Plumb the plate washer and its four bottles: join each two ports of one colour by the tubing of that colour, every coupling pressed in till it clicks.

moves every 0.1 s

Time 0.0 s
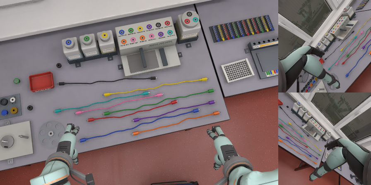C576 R553681256500600500492500600081t513490603i518589604m503590605e629641242 L454692259500600500508500400080t513510603i518411604m503410605e419684183

R501499499 L501498499
Lm500501500
Li498500500m500516499
Li497500500m500537488
Li496500500m501547468
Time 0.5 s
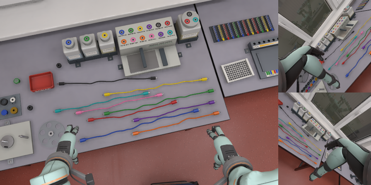C576 R553681256501600500492500600081t513490603i518589604m503590605e629641242 L454692260500600500508500400073t513510603i516411604m503438599e419684183

Li497500500m502536463
Lm501516473
Li499500500m501504488
Lm500502494
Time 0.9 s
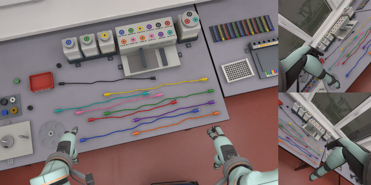C576 R553681256501600500492500600081t513490603i518589604m503590605e629641242 L454692260500600500508500400061t513511603i513411604m505463567e419684183

Lm500500496
Rm500499500 Lm500500497
Ri498500500m500484499
Ri496500500m500463488
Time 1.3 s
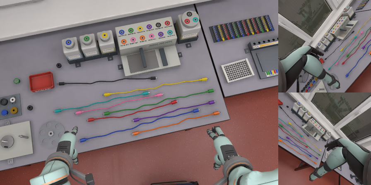C576 R553681256501600500492500600081t513490603i517589604m503580605e629641242 L454692260500600500508500400061t513511603i513411604m505463563e419684183

Ri496500500m501453468
Ri497500500m502464463
Rm501484473
Rm501496488
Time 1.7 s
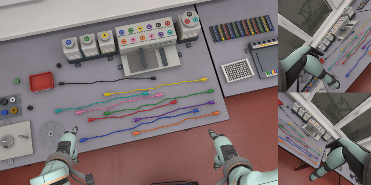C576 R553681256501600500492500600061t513490603i513589604m505537569e629641242 L454692260500600500508500400061t513511603i513411604m505463563e419684183

Rm500498494
Rm500500496
Rm500500497
hold
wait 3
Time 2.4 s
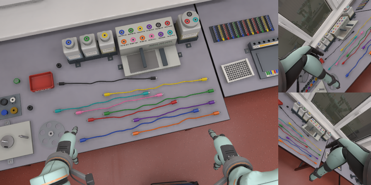C576 R553681256501600500492500600061t513489603i513589604m505537563e629641242 L454692260500600500508500400061t513511603i513411604m505463563e419684183

R503499500
R513503505
R526506510
R537509515
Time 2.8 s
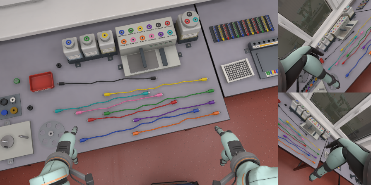C576 R560683260500600500492500600061t513489603i513589604m505537563e635643242 L454692260500600500508500400061t513511603i513411604m505463563e419684183

R542511517
R544512518
R543512518
R537510516
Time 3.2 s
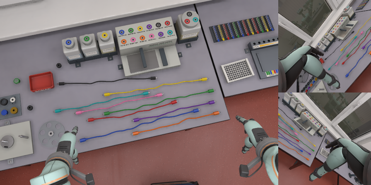C576 R577688267500600500492500600061t513489603i513589604m505537563e653652237 L454692260500600500508500400061t513511603i513411604m505463563e419684183

R530508512
R517504507
hold
hold
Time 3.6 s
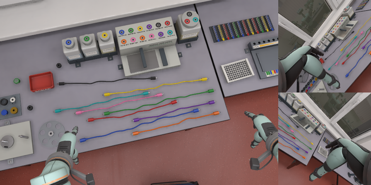C576 R585691271500600500492500600061t513489603i513589604m505537563e660656233 L454691260500600500508500400061t513511603i513411604m505463563e419684183

hold
hold
hold
R502498498
R502497498
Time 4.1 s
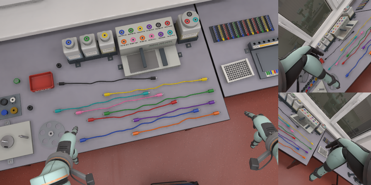C576 R585691271501600500492500600061t513489603i513589604m505537563e660656233 L454692260500600500508500400061t513511603i513411604m505463563e419684183

hold
hold
hold
R501496498 L501496498
R501489497501500500500e499494500 L501489497501500500500e501487496
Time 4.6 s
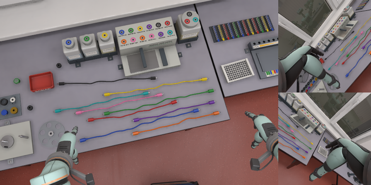C576 R585690271501600500492500600061t513489603i513589604m505537563e660656233 L454691260500600500508500400061t513511603i513411604m505463563e419684183

R501481496e499485498 L501480496e502474491
R501474496e499478495 L501474495e503463488
R501472497e498477495 L501472496e504461490
R500474499e498478496 L501473498e504462491
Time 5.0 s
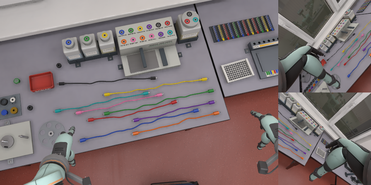C576 R585679269501600501492499600061t513489603i513589604m505537563e660647231 L454681258500600501508501400061t513511603i513411604m505463563e420670179

R500479501e499479496 L500478500e504463490
R501480501e499479495 L500480501e505463489
R501481500e499480495 L501480500e505465490
R501482499e499482496 L501481499e505466491
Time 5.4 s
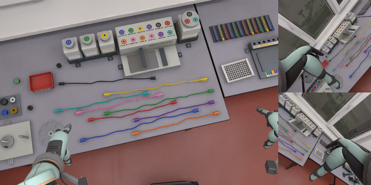C576 R585670270501600500492500600061t513489603i513589604m505537563e659638228 L454672259500600500508500400061t513511603i513411604m505463563e422654174

R501482499e499482497 L501482499e506464491
R501483500e499482497 L501482499e507461490
R501485501e499481497 L500484500e509456489
R501490501e499485498 L500490500500500500500e511458490
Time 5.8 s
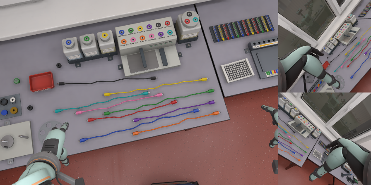C576 R585664270501600500492500600061t513489603i513589604m505537563e659629226 L454665259500600500508500400061t513511603i513411604m505463563e425637170

L501496500
R501500500499500500500 L501499500500500500500
R500499501
hold
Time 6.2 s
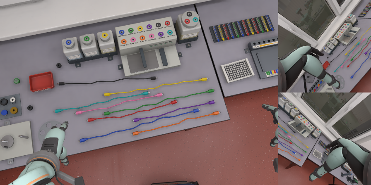C576 R585663271501600499492501600061t513489603i513589604m505537563e658628227 L454664260500600500508500400061t513511603i513411604m505463563e427631168

hold
hold
R499499497500500502500
R494503497498500505500
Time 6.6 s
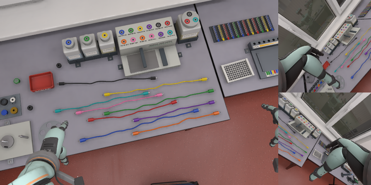C576 R585663271500600500492500600061t513489603i513589604m505537563e658628227 L454664260500600500508500400061t513511603i513411604m505463563e427632168

R487507497496499508500
R480511496493499512500e498508508
R474514492489500517500e498511509
R468515488485502522500e498516511
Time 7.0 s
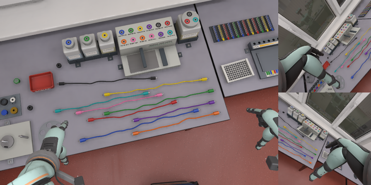C576 R575668268482598488490510599061t513489603i513589604m505537563e658631230 L454664260500600500508500400061t513511603i513411604m505463563e427631168

R462516485481504528500e498523513
R457514482475506532500e499527514
R455510479468510536500e498534515
R455503478460515540500e498541514
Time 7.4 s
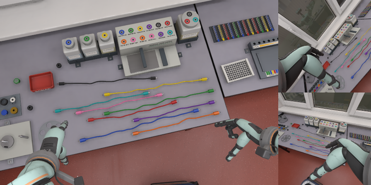C576 R555674260440569460488542590061t513489603i513589604m505537563e656643236 L454664260500600500508500400061t513511603i513411604m505463563e427631168

R459498481451519542500e499550512
R466491488441522542500e500555508
R477489500433524541500e502560502
R490489515426526540500
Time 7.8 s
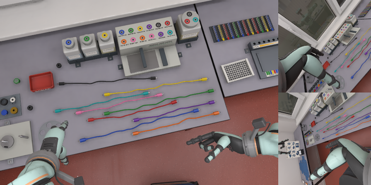C576 R539669255408482464469588535061t513489603i513589604m505537563e656665239 L454664260500600500508500400061t513511603i513411604m505463563e427631168

R504496529419527540500
R518510542414527542500
R533528551411527544500
R547548553411528546500e501567462
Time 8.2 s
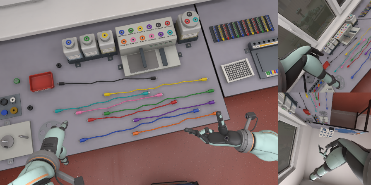C576 R546671276440445559420543459061t513489603i513589604m505537563e658694231 L454664260500600500508500400061t513511603i513411604m505463563e427631168

R555563545416530547500e500559458
R555566531428533544500e496548460
R550561516442533536500e493537467
R541551503454531526500e491527477
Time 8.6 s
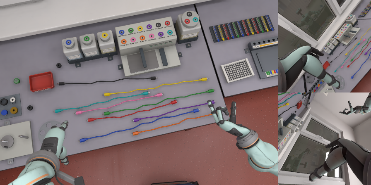C576 R570701292494522597411456505061t513489603i513589604m505537563e657714214 L454664260500600500508500400061t513511603i513411604m505463563e427631168

R533543494462528517500e490520485
R527535486468525510500e490515491
R523529480472521505500e490512494
R520524477475518501500e490511495
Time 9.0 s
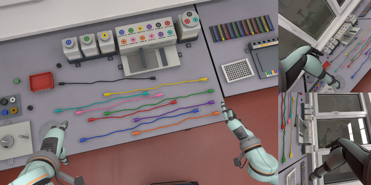C576 R582718288517564575429455554061t513489603i513589604m505537563e654721209 L454664260500600500508500400061t513511603i513411604m505463563e427631168

R518520475478515499500e490509496
R516516474481512497500e491508497
R514513474483510496500e491508498
R513509476485508495500e491507498
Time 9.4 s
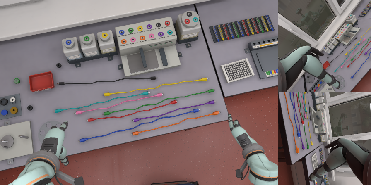C576 R591728276532584544443480580061t513489603i513589604m505537563e651725207 L454664260500600500508500400061t513511603i513411604m505463563e427631168

R511506479488506495500e492506498
R510504483491504495500e494504499
R508502486493503496500e495503499
R506500490494502497500e495503500
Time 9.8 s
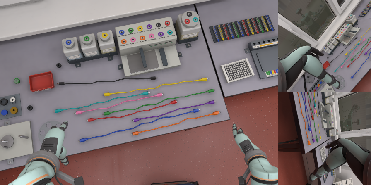C576 R595731268541587529448496585061t513489603i513589604m505537563e649727206 L454664260500600500508500400061t513511603i513411604m505463563e427631168

R504500493496501498500e496502500
Re498501500
R501498498
R501498499
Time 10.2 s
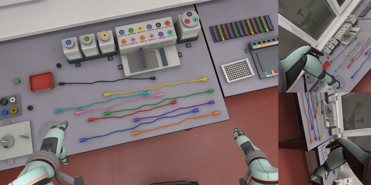C576 R596731266542587526448500586061t513489603i513589604m505537563e648727205 L454664260500600500508500400061t513511603i513411604m505463563e427631168

hold
hold
B502500501
B510500503
B522500508
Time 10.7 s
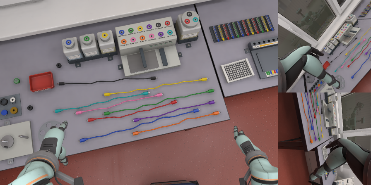C576 R596731267542587526448499585061t513489603i513589604m505537563e647727207 L453663260500600501508501400061t513511603i513411604m505463563e427631170

B535499512
B546499516
B554499519
B559500521
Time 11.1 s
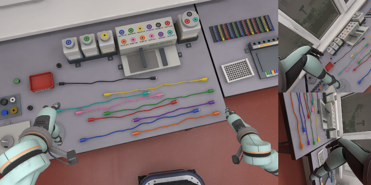C576 R589731288541587528444500583061t513489603i513589604m505537563e644727231 L447664275500600500513500401061t513511603i513411604m505463563e425631183

B561500521
B559500520
B554499519
B546499516
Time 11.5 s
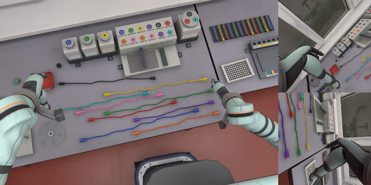C576 R579732317539587530439500579061t513489603i513589604m505537563e637727262 L438664294500600500519500402061t513511603i513411604m505463563e421631200

B536500513
B524500509
B511500504
hold
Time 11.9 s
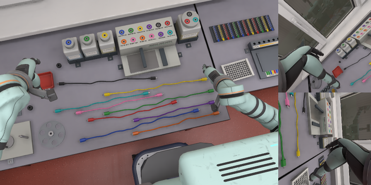C576 R573732328538587531437500577061t513489603i513589604m505537563e633727275 L433664303500600500522500402061t513511603i513411604m505463563e419632207

hold
hold
hold
hold
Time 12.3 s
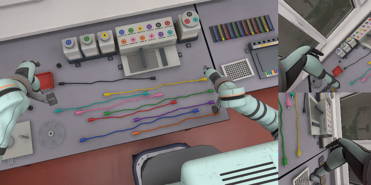C576 R574731327538587532437500577061t513489603i513589604m505537563e633727275 L433663301500600500522500402061t513511603i513411604m505463563e420631207

hold
hold
hold
hold
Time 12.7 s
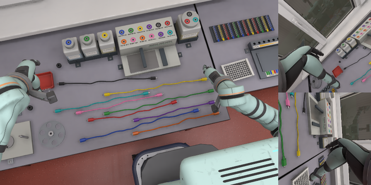C576 R573731328538587531437500577061t513489603i513589604m505537563e633727275 L433664302500600500522500402061t513511603i513411604m505463563e419631207

Le504493499
Le507488498
Rt500505501i500496501 L501503499t500495501i500505501
R500500499t500509500i500491499 L502512498t500491500i500509499
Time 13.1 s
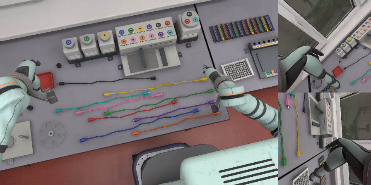C576 R574731328538587531437500577059t513490604i513588604m505537563e633727275 L433665302500600500522500402059t513510604i513412604m505463563e421629207

R498501498t500511496i500488494 L502525498t500489496i500511495
R497502497t500513489i500486487 L502541497t500487489i500512488e485530504
R497504497t500512487i500489488 L502554497500500501500t500488487i500511488e483537504
R496504497t500511490i500490493 L502560497t500489490i500510492e485541504
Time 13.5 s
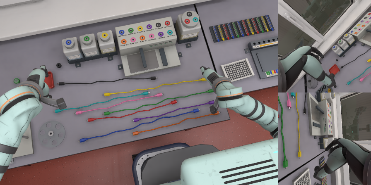C576 R572733327538587532437500577034t513507595i513570594m505537563e632728274 L434682301500600500522500402034t513493595i513429595m505463563e415640208

R496504497t501511495i501490498 L503561497t501489495i501510497e486547504
R497504497t501510498i501489499 L504562497t501490498i501510499e489549505
R496505497500501500500t501512500i501488500 L504561497500500501500t501488500i501512500e492548504
R494505496i501495500 L505560496500500502500i501505500e496550503
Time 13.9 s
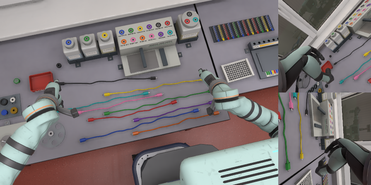C576 R570735326539587531437500578018t514517591i514559591m505537563e631729274 L435707301499600500522500402018t514483591i514440591m505463563e410661209

R488507493501502499500i501495500 L508557495499501504500i501505500e500552505
R478513487501505498500t500504500 L513552492498501509500t500496500i500504500
R467518482502508497500t499496499i500496499 L519545488497501515500t499504499i500503499
R458524478502511496500t501505496i502489495m500500498 L524537485497501521500t501496496i502511495m500500498
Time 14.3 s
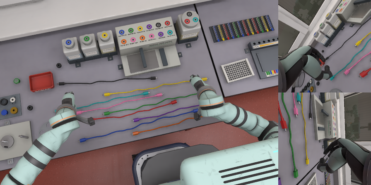C576 R561742321544585529443500582007t514525591i515552591m505537563e619734271 L440734297486599497521499402007t514475591i515447592m505463563e412682213

R456527476503513495500t501501499i500499500m500500499 L526532485496502525500t500500499i500501500m500500499
R458529477503514495500m500500501e448510483 L525531487495502527500t501498500m500500501
R464528480503512496500t500500502m500500501 L522533489496502525500t500498500i500501501m500500501
R473524485502509497500t500500501i499503501 L517535491497501519500t501489496i502510495m500500498
